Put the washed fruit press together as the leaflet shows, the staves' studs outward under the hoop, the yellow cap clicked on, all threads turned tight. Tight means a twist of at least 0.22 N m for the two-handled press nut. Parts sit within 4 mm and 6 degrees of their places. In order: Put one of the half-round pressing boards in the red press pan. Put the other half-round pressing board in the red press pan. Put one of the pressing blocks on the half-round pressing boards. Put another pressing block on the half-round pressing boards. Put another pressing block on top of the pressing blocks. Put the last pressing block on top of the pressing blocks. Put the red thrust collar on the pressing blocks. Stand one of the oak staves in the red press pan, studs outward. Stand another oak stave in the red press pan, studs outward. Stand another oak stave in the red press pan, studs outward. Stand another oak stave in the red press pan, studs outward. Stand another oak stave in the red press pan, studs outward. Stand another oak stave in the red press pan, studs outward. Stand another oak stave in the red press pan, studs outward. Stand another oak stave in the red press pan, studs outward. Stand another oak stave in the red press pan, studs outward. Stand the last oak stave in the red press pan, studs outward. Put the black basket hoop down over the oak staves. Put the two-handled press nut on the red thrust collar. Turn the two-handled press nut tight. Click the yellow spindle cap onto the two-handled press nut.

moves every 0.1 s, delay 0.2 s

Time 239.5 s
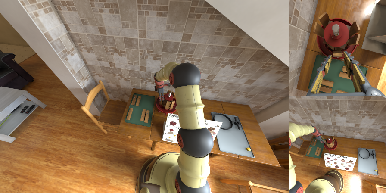C552 R539700404517598503511501401045e538564321

hold
hold
R501498499
hold
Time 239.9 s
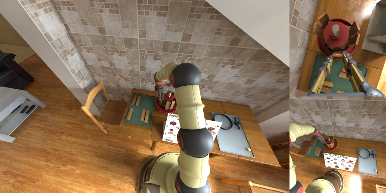C552 R539700404517598503511501401036e538564321

hold
R501498499500500500490
R501497499
R501494499
R501490499
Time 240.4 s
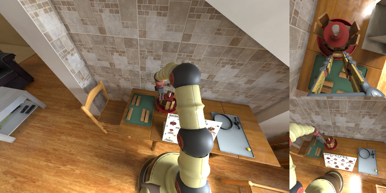C552 R539700404517598503511501401035e538564321

R501484498
R501480498
R500482499
R500487500
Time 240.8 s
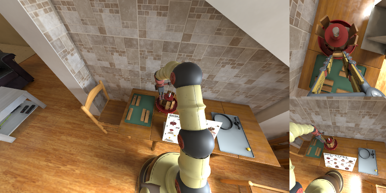C552 R539695404517598503511501401035e538562320

R500493503500505500500
R499497509500512500500
R499499517499522499500
R500499524500531499500
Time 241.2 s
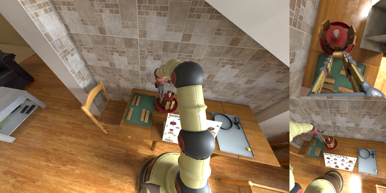C552 R539691406517598502506501400035e538560319

R505498528500537500500
R511498527501539500500
R517498524501539500500
R521499520501538500500
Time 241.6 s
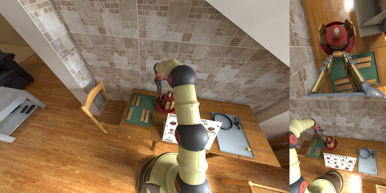C552 R540691416517598493459500409035e538570327

R521499515501534500500
R520500510501529500500
R516500505501521500500
R511499502501512500500
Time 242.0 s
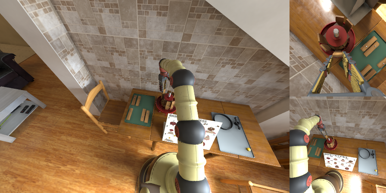C552 R547692424510598486417501444035e543582336

R506499500501505499500
hold
R500498498500500500500
hold
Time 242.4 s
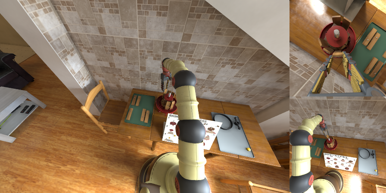C552 R551692426508599485409501458035e547584337

hold
hold
hold
hold
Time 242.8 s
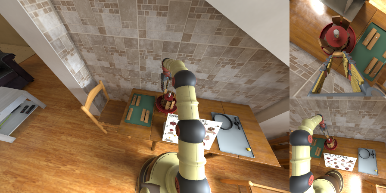C552 R551692426508599485409501458035e547584337

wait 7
R501499498
R501500498
R501501498
R501501498
R501501498
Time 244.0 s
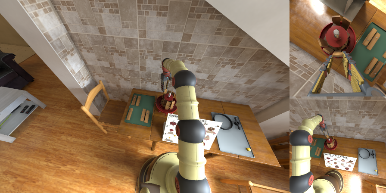C552 R551692426508599485409501458035e547584337

R500501499
R500503499
R501504499
R501503499
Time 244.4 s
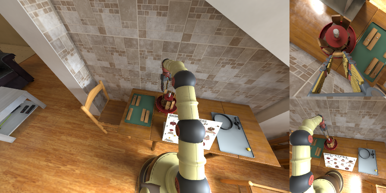C552 R551694426508599485409501458035e547585338

R501501498
R501500498
hold
hold
